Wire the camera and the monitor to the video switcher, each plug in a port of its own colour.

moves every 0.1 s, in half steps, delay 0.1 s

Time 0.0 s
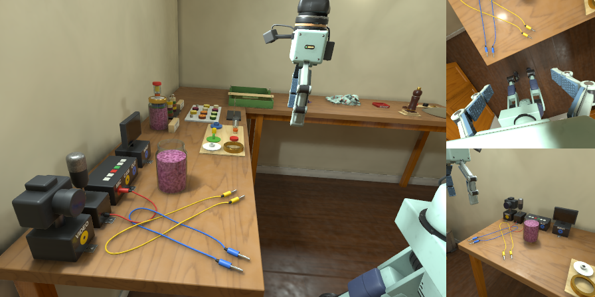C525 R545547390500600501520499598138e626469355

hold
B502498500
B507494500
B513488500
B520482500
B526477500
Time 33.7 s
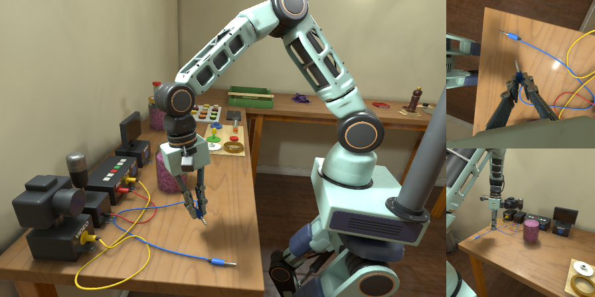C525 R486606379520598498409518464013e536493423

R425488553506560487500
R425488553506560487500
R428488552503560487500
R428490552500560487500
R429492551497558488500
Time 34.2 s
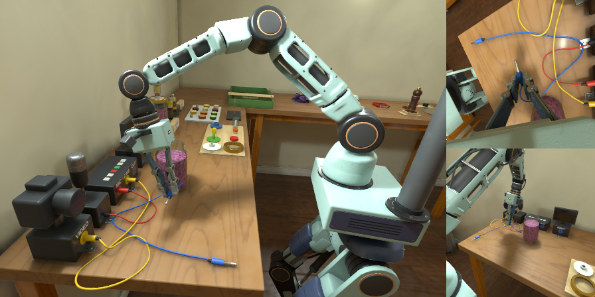C525 R466602394529595487407532519013e525505426

R429492551497560488500
R432492553496560489500
R436494554495560491500
R444496555493560492500
R450500557492562494500
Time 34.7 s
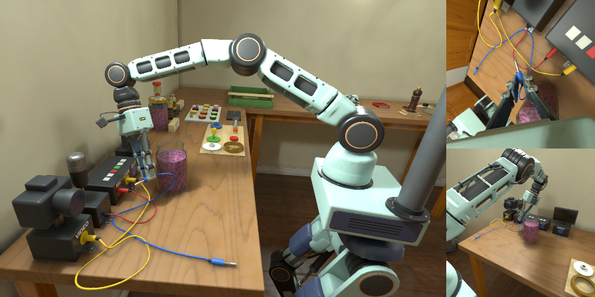C525 R449600409526590466436542564013e517521432

R460508563492562497500
R472514567494562498500
R486522563497558500500
R496526556499550502500e542470554
R503526548499544502500e541470545
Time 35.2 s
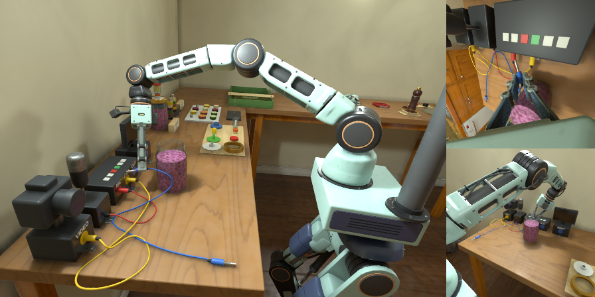C525 R443605425504588453479547586013e524520446

R504524544499536502500
R505524539500530503500
R507526536500526503500
R505524532500520503500
R503522525500512500500
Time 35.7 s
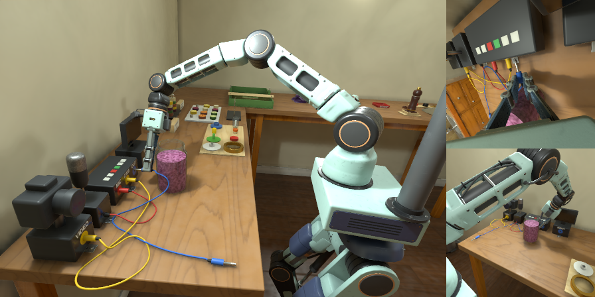C525 R444612436489588453502547588013e531515453

R502514514500506500500
R498504503
hold
R498500499
hold
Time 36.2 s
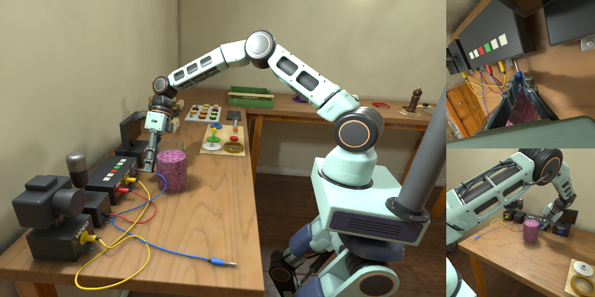C525 R444614438487588453504547588013e531516453

hold
hold
R499504504
R498508509
R498510509
R498506506
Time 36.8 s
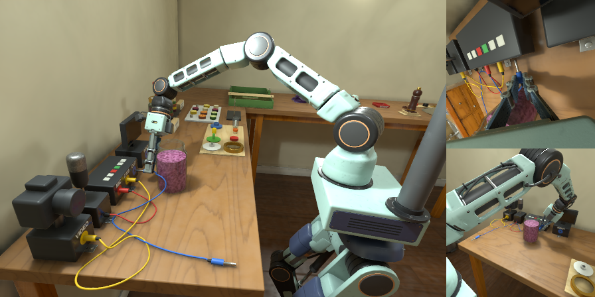C525 R444615439488588453504548588013e531517454

R498502503
R496502502
R494502501
R493500499
R490500500
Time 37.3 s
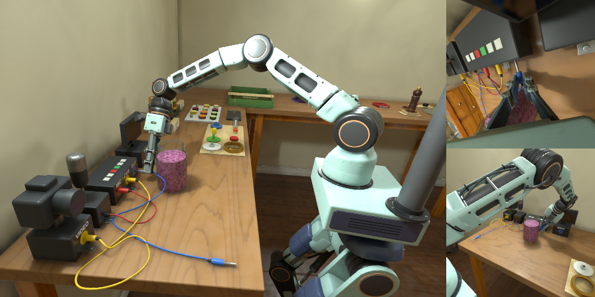C525 R443616439487588453504547588013e530518454

R490500500
R492500501
hold
hold
hold
R494500501
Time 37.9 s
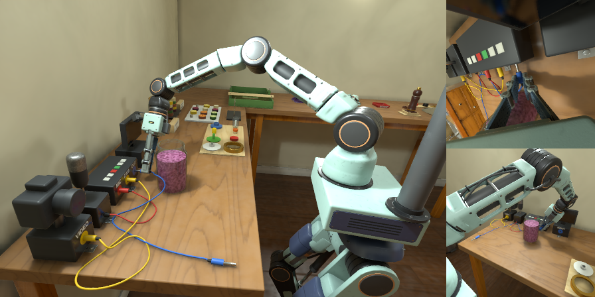C525 R441616439487588453504547588013e529520453

R487500500
R482502501
R479500501500500500500
R476500501
R474502500
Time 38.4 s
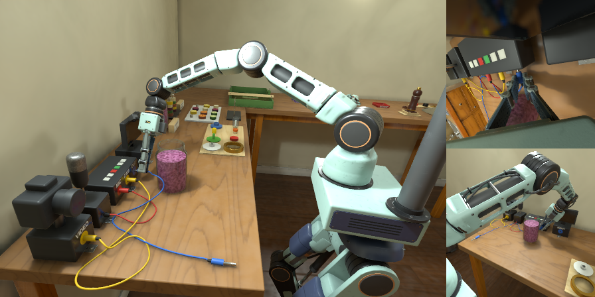C525 R438615440489588453504548588013e526524452

R472502500
R472502500
R474502500
R476502501
hold
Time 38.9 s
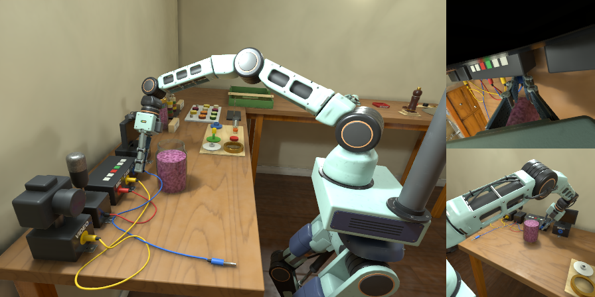C525 R435615440490588453504548588013e523528451

hold
R484502500
R492502501
R497502500
R500502500
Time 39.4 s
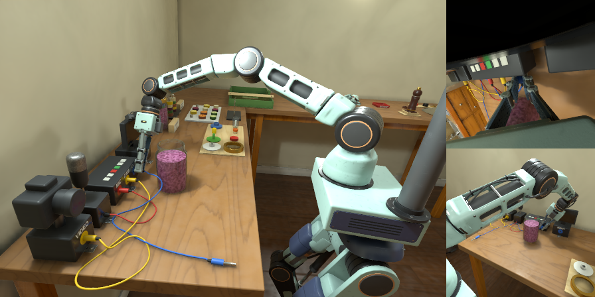C525 R436615440489588453504547588012e524526451

R502500501
hold
hold
R502500501500500500515
hold
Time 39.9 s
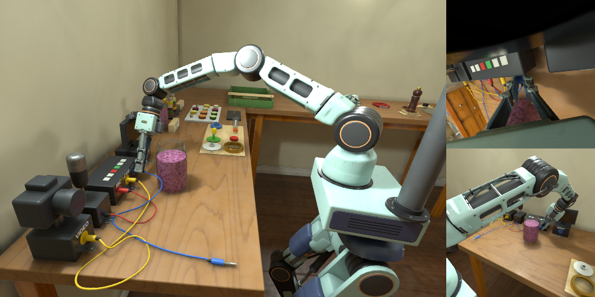C525 R436616440488588453504547588013e525525452

hold
hold
hold
hold
R502490501502498501500
R505470504502494501500
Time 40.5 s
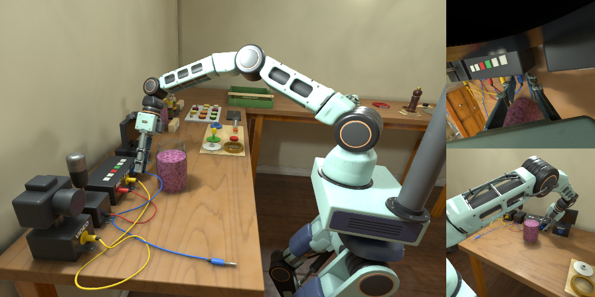C525 R436615440488588453504547588028e525525452

R509454495503486500500
R511452476506474499500
R514460450509458502500
R515470430510448503500
R519480418509442505500
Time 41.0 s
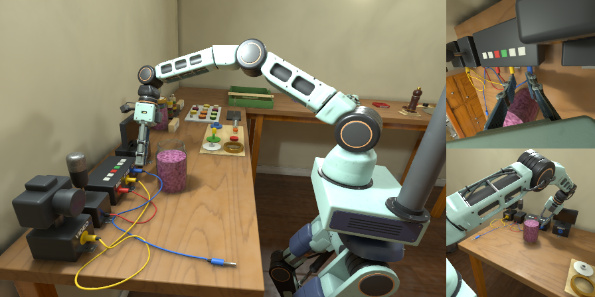C525 R439604433498590457481542589028e523520445

R523490416508438506500
R530496424507436508500
R536498429505438509500
R545500434505438509500
R550500440504440511500
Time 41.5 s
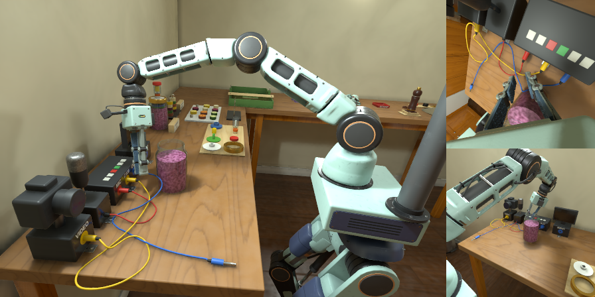C525 R446602412514593467432533565028e522514434

R553502440501438511500
R553502443500440510500
R554502441498438509500
R555502444497438510500e518476494
R556504442495438509500
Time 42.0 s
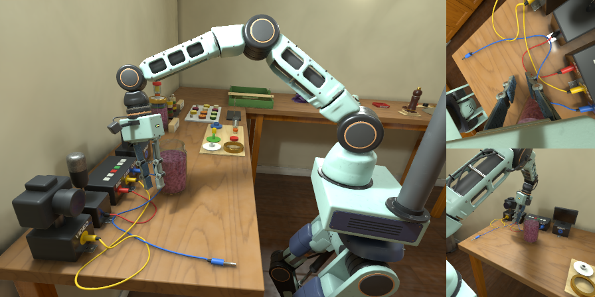C525 R461603395521595479404524516028e527505430

R556504445494440508500
R555502444493440509500
R556502445492438507500
R556504445491438505500
R558506444489438504500
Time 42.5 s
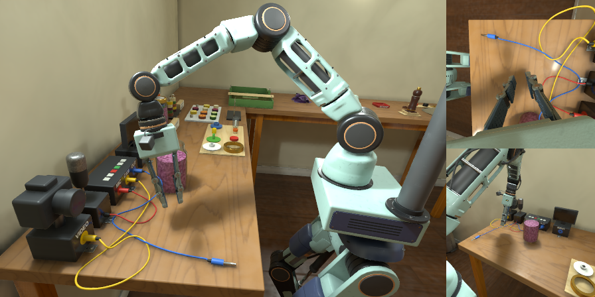C525 R476604380523596486411515458028e530500428

R556504445489440504500
R555504444490440503500
R556506442489438501500
R556508445490440500500
R554508448490442500500
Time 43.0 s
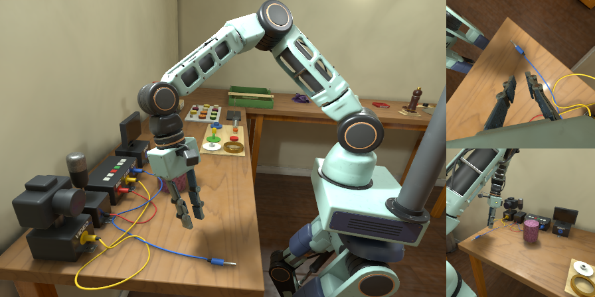C525 R491605364527596491449507414028e529500424

R551508449490446497500
R542512457491458498500
R531516468494472498500
R519514482497484498500
R506508492
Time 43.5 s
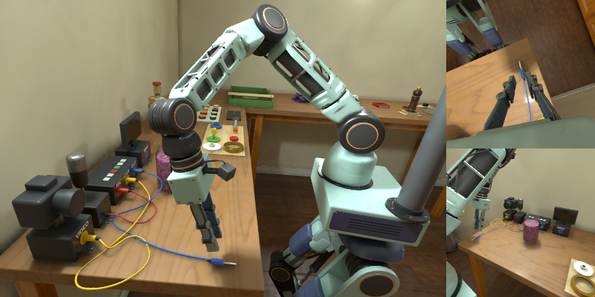C525 R502609352531595497487501401028e525504420

R501504498
R499504502
hold
hold
hold
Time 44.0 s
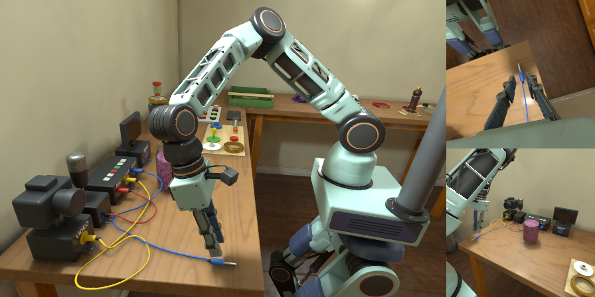C525 R502610352531595496488500401028e525504420

hold
R499518502500502503500
R496534502
R496538502500502500500
R497530500500502500500
R499528502
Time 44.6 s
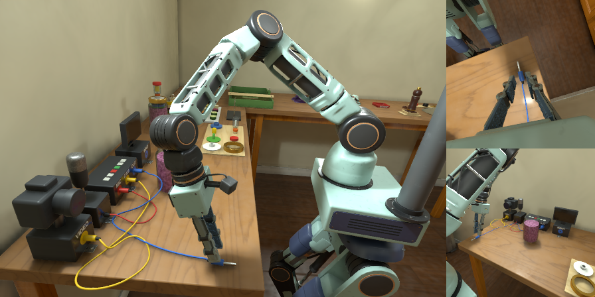C525 R502616353531595496486500401028e523507419

R500524500
R500520500
R500514500
R500508500
hold
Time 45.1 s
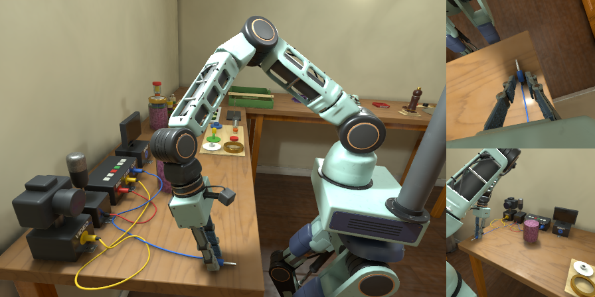C525 R502621353530595496486500401028e521509419

R500504500500500500490
R500504500500500500490
R500504500500500500490
R500502500500500500480
hold
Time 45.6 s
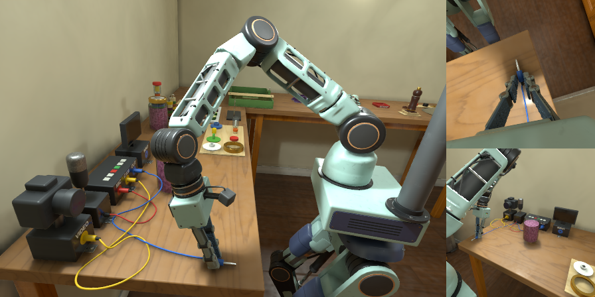C525 R502621353530595496486500401016e521509419

hold
hold
hold
hold
hold
R501480508500506500500
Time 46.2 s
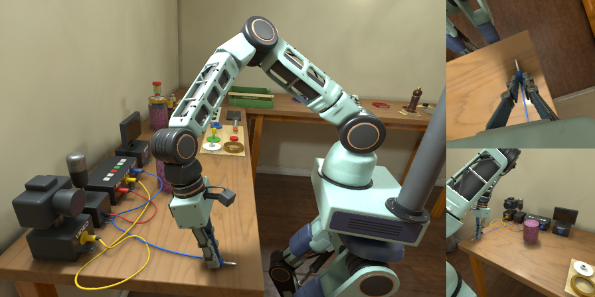C525 R502621353530595496486500401013e521509419

R500460523500512500500
R497452552500526500500
R493456576500542500500e552456569
R491462595500554500500
R493472602500556500500
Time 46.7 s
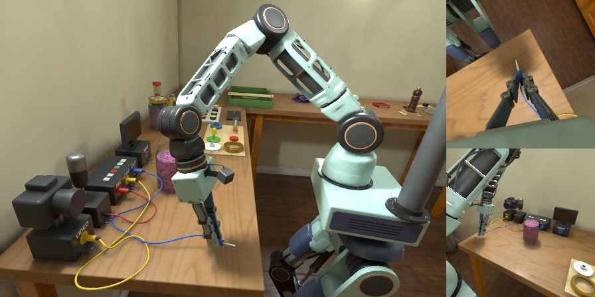C525 R501611366527596489462500408013e534498433

R492480606501560498500
R492484606501560498500
R489490607501560498500
R489494607503560500500
R488496605503562500500
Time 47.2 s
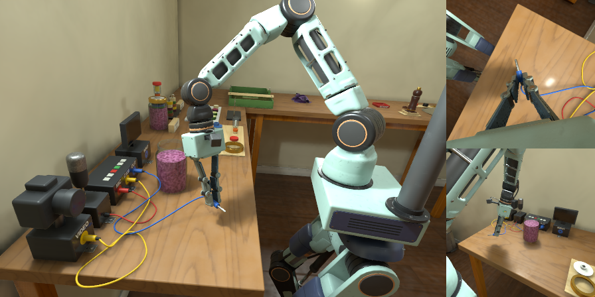C525 R499607395517596476418500443013e553489445

R489498607503562500500
R491500605503560500500
R487502607503562500500
R485502606503562500500
R483500599502560501500
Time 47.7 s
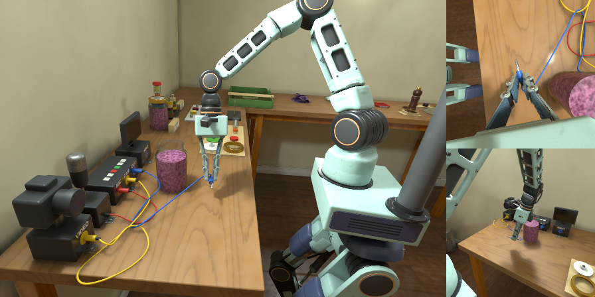C525 R496606424501596472400501499013e566485450

R478500595502562501500
R475502593501562498500
R466504585501562498500
R459504574500562500500
R451504565502562501500
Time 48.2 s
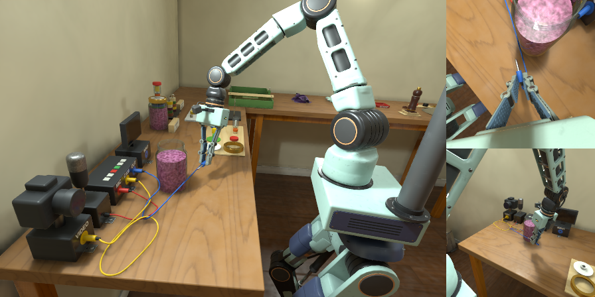C525 R490607449486596476417501555013e567486452

R441504555502562501500
R430506544502562501500
R420510536500562503500
R414514528500562503500
R410516526500562503500
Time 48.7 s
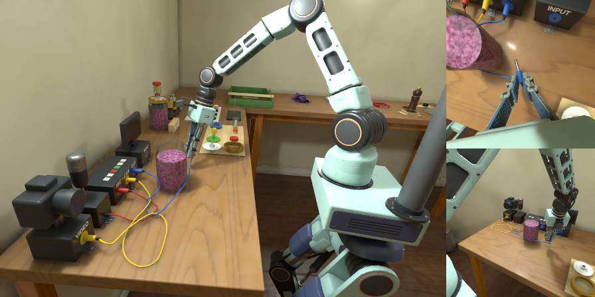C525 R472609462474596488461501592013e555490449

R414518521502558501500
R422518517503548502500
R439516513502534504500
R459514506500518503500
R476508504502508501500
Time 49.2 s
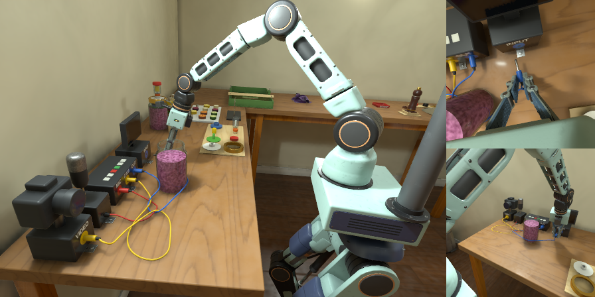C525 R452614468470595501503500600013e540497443

R488502503
R496500499
R498500499499500502500
hold
R499500502
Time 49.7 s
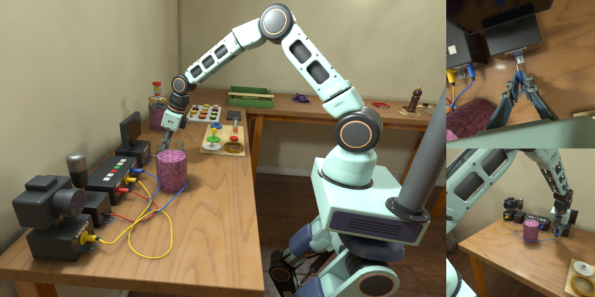C525 R449614468469595502505500600013e539498443

hold
hold
hold
R498500503
R495500509
R494500511
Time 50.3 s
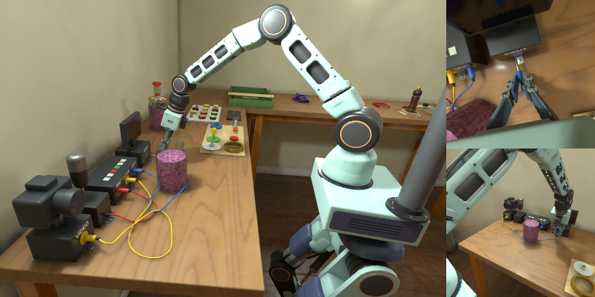C525 R448614469469595501505500600013e539499444

R493500509
R492502504501500498500
R492502501
R490500500
R490500503
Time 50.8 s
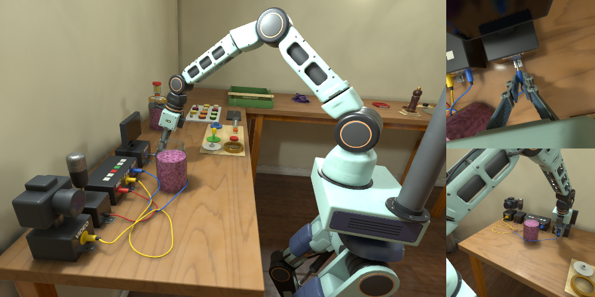C525 R446614470470595502505500600013e537500444

R490500503
R489500501
hold
R497500500
hold
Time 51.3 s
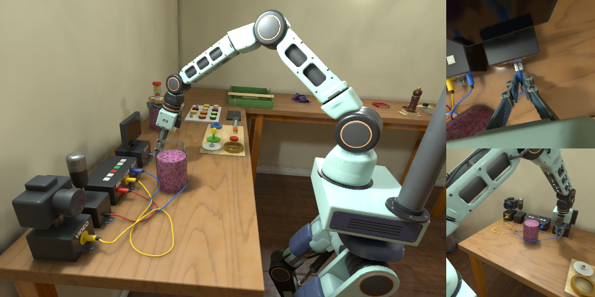C525 R444614470470595502505500600013e536502444

hold
R492500501
R486500502
R482500501
R477500500499500502500
R474500500
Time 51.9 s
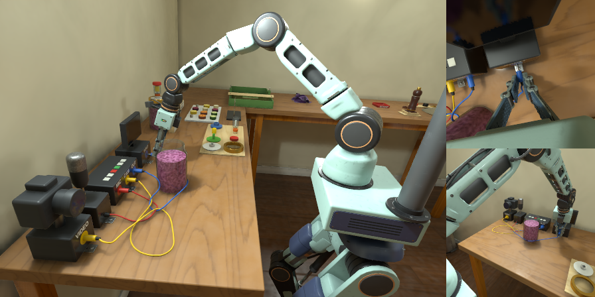C525 R442614470471596501505500600013e534504444

R474500500
R469500501
R465500503
R466500501
R469500501
